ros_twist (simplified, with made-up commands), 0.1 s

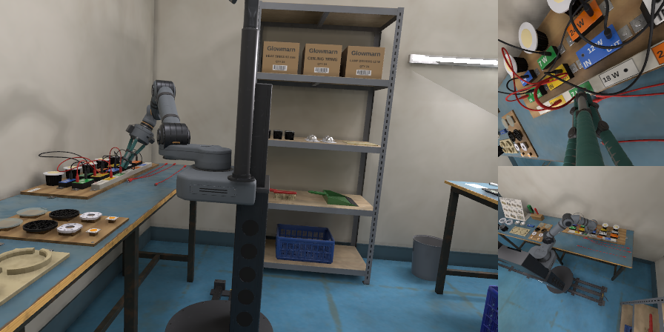R 532 -301 836, 38 36 -85, 22 -93 -30, 9. Base. Camera -139 1271 1124, 5 -99 -16, -100 -6 6

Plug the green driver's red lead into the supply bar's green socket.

twist: {linear: {x: -0.005, y: 0.001, z: -0.010}, angular: {x: 0.00, y: 0.00, z: 0.00}}
gripper: {position: 0.000}
cmd_vel: {linear: {x: 0.000, y: 0.000}, angular: {z: 0.00}}
